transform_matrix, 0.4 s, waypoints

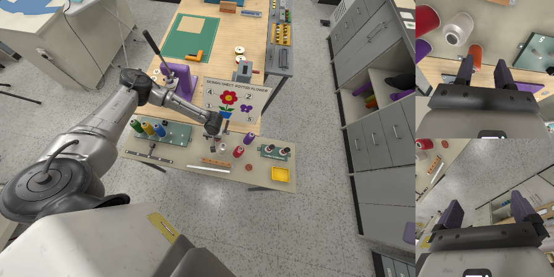R 384 -347 603, 0 0 -100, 0 -100 0, 94. L 442 197 178, -1 0 -100, -47 89 0, 43. Base. Head 39 69. Camera 203 35 894, 28 23 -93, 63 -77 0
right matrix: 1.000 0.000 -0.001 0.384 0.000 -1.000 -0.001 -0.347 -0.001 0.001 -1.000 0.603; gripper: 0.094
left matrix: -0.885 -0.465 -0.006 0.442 -0.465 0.885 -0.003 0.197 0.007 0.001 -1.000 0.178; gripper: 0.043
base: 0.000 0.000 0.000
head: 0.685 1.199

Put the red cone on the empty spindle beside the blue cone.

right matrix: 1.000 0.000 -0.001 0.384 0.000 -1.000 0.000 -0.347 -0.001 0.000 -1.000 0.603
left matrix: -0.886 -0.464 -0.004 0.509 -0.464 0.886 -0.004 0.045 0.006 -0.002 -1.000 0.163
